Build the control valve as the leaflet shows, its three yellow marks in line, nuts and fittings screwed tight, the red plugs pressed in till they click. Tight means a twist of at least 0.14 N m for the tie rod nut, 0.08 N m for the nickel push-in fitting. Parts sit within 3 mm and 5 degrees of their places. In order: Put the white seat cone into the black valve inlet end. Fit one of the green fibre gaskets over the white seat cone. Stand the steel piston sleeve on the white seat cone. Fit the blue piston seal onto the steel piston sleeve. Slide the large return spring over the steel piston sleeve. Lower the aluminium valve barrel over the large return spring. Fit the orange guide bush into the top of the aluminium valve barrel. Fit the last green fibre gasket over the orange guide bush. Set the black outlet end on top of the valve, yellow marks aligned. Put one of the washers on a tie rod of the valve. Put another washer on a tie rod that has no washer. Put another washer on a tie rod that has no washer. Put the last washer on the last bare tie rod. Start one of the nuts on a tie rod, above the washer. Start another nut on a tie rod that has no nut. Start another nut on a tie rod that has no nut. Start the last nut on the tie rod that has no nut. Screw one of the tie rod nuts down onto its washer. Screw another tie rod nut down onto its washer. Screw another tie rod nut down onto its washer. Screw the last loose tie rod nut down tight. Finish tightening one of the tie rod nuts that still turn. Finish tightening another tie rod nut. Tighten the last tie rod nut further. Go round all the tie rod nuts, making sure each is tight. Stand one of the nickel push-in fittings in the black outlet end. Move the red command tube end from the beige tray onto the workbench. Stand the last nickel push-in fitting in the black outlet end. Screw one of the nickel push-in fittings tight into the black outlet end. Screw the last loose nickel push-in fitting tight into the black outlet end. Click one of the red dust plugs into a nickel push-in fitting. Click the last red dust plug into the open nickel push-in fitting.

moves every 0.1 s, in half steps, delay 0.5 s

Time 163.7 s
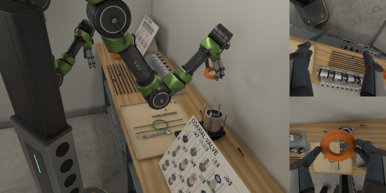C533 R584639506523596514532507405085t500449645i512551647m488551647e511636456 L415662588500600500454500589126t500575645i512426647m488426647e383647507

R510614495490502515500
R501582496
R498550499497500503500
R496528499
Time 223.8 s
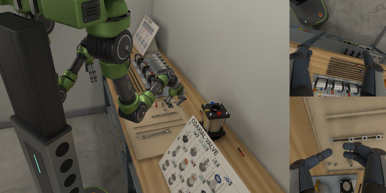C533 R546717548500600500404500472023t500479629i512519630m488519630e486665467 L415686588500600500454500589126t500575645i512426647m488426647e383671507

R518502502498604499500
R518502502498606499500
R518502502498606499500
R516502502499606497500
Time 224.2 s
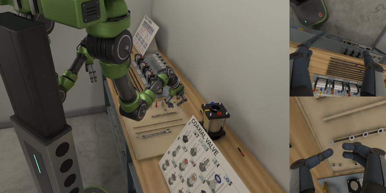C533 R547717548499600500400499492020t500481629i512518630m488518630e488664471 L414686588500600500454500589126t500575645i512426647m488426647e383671507

R516502502498604499500
R515502501498598499500
R513500499498582499500
R510500497498560499500
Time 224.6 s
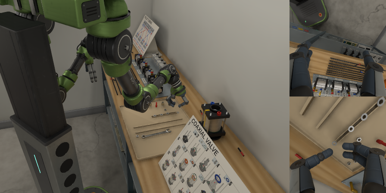C533 R549718548499600500411499545021t500480629i512518631m488518630e493659480 L414686588500600500454500589126t500575645i512426647m488426647e383671507

R505498498500536500500
R503498499500518500500
hold
hold
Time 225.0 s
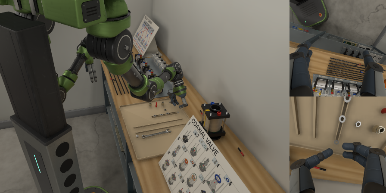C533 R552719549500600500448500585021t500480629i512518631m488518630e500651490 L414686588500600500454500589126t500575645i512426647m488426647e383671507

hold
hold
hold
R499506497
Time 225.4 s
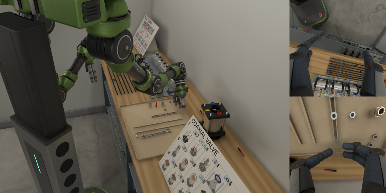C533 R553719549500600500471500596021t500480629i512518631m488518630e504646494 L414686588500600500454500589126t500575645i512426647m488426647e383671507

R499514497
R497530497
R497542497502500501500
R499548497
R499546497
